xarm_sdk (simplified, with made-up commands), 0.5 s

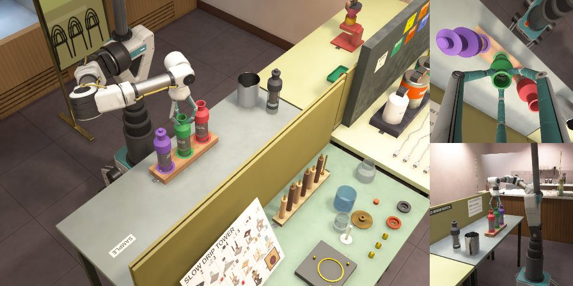R 427 -76 225, 0 0 -100, -16 99 0, 28, tips 0 -20 198, 18 11 198, -18 10 198. Base. Camera 1442 -987 1546, -46 50 -73, 75 67 -1
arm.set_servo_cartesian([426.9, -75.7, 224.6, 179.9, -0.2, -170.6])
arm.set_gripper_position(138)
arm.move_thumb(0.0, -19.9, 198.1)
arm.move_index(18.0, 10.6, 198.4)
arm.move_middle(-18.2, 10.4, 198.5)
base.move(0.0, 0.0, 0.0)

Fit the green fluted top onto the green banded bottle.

arm.set_servo_cartesian([426.1, -75.9, 209.3, 180.0, -0.2, -170.6])
arm.set_gripper_position(64)
arm.move_thumb(0.0, -8.9, 195.1)
arm.move_index(2.0, 0.6, 193.4)
arm.move_middle(-2.2, 1.4, 193.5)
